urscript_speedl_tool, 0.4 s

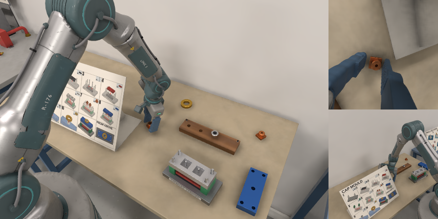R -112 728 701, -23 96 14, -44 -23 87, 39. Base. Camera 758, -4 69 72, 100 6 0

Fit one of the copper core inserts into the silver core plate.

speedl(in_tool([-0.002, -0.008, 0.004, 0.00, 0.00, 0.00]), a=5)
rq_move(143)
set_base([0.000, 0.000, 0.000])
